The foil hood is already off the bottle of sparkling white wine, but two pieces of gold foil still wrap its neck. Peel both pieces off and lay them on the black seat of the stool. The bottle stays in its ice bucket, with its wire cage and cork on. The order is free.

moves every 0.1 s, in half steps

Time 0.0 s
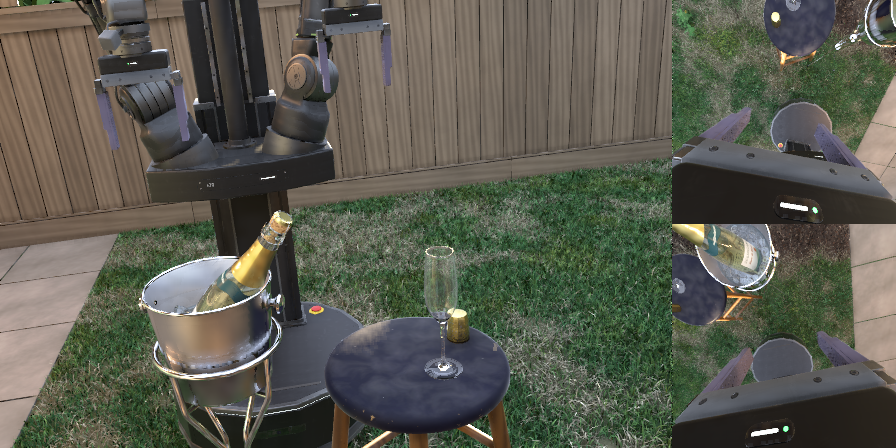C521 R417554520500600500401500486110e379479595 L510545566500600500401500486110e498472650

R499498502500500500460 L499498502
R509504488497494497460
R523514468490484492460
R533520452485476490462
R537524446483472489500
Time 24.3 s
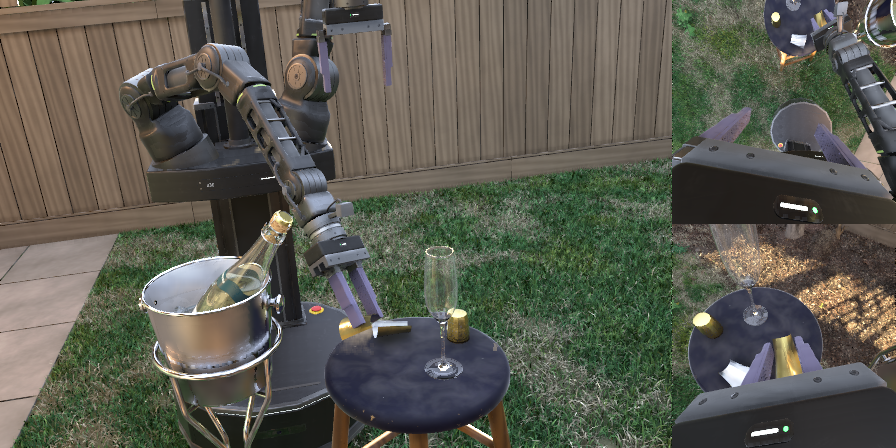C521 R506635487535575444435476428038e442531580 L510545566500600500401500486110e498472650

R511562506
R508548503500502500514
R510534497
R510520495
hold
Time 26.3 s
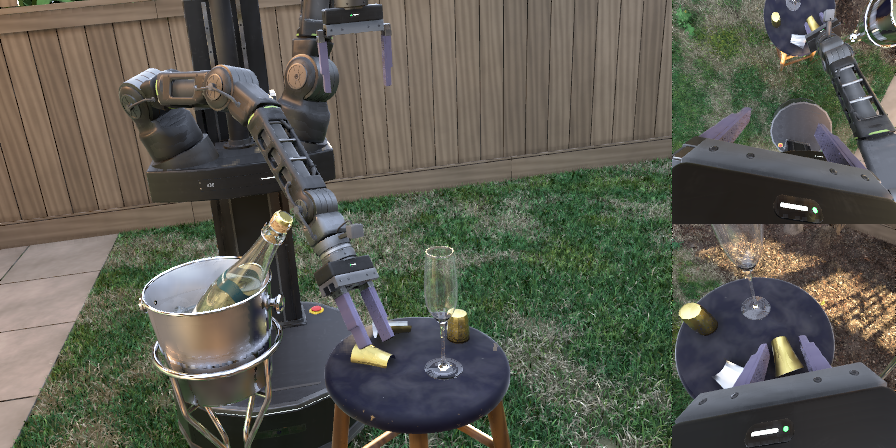C521 R508643487534575443434476429052e445542581 L510546566500600500401500486110e498472650

R494426523
R491420529
R494422534
R492426538
R493436536
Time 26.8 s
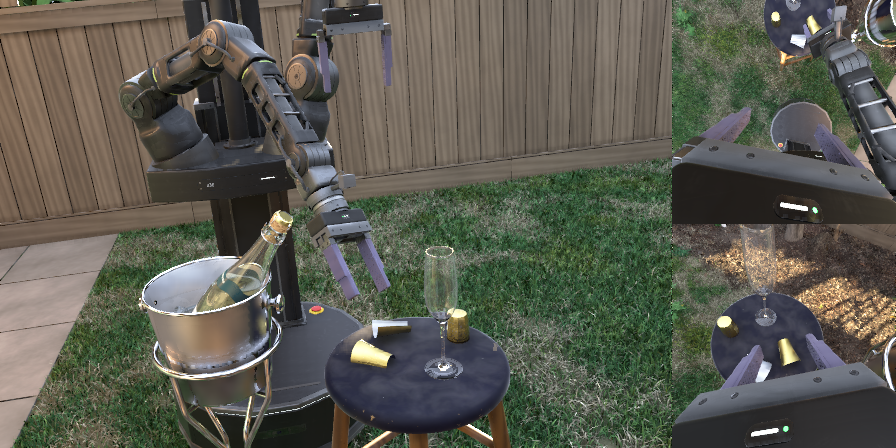C521 R507623495534575443434476429074e444520588 L510546567500600500401500486110e498472650

R495446532
R497458526
R497468520
R496482511
R498492506
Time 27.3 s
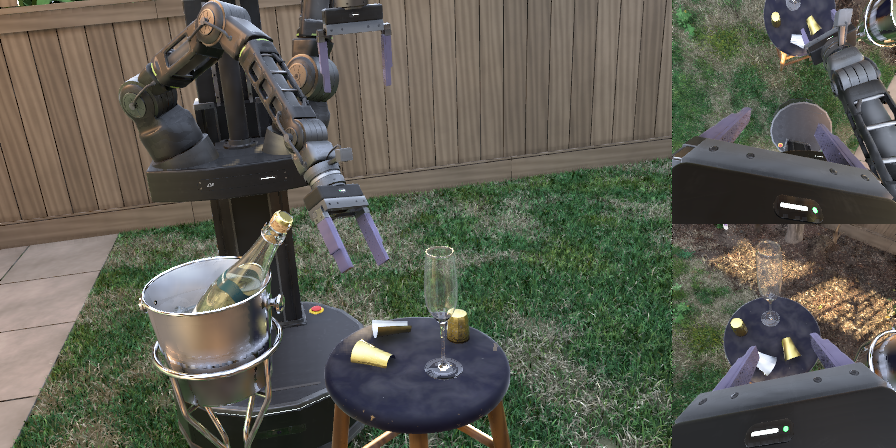C521 R506613501534575443434476429088e443511594 L510545567500600500401500486110e498472650

hold
hold
hold
hold
hold
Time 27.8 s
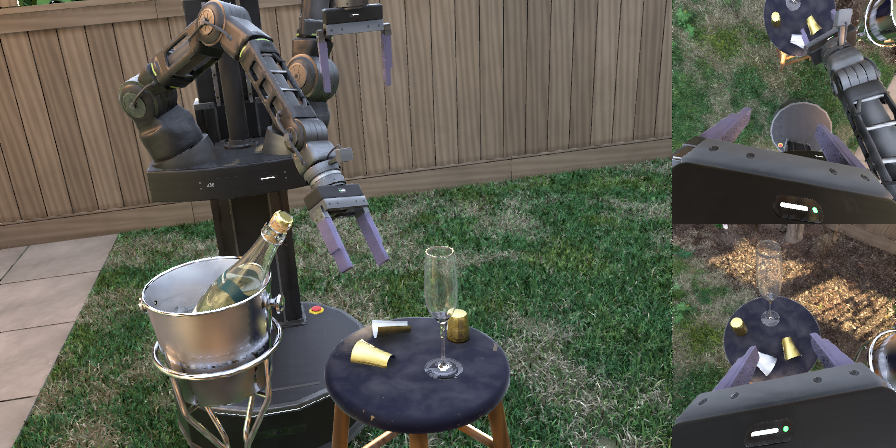C521 R506613501534575443434476429088e443511594 L510545566500600500401500486110e498472650

hold
hold
hold
hold
hold
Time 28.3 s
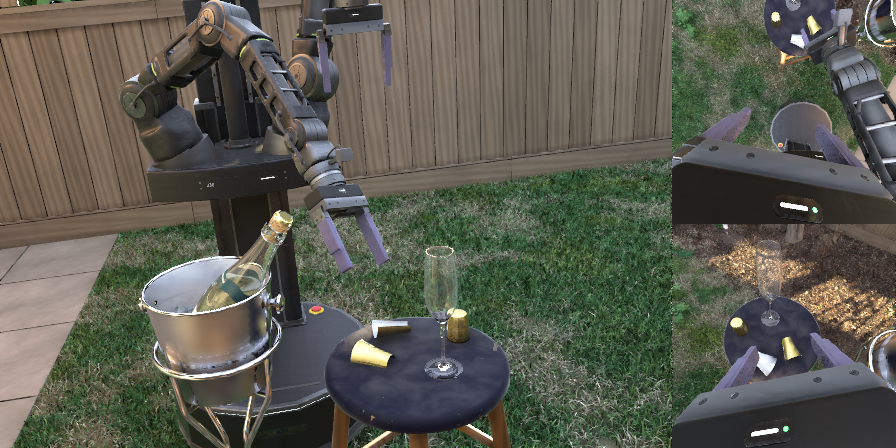C521 R506613501534575443434476429088e443511594 L510545567500600500401500486110e498472650

done
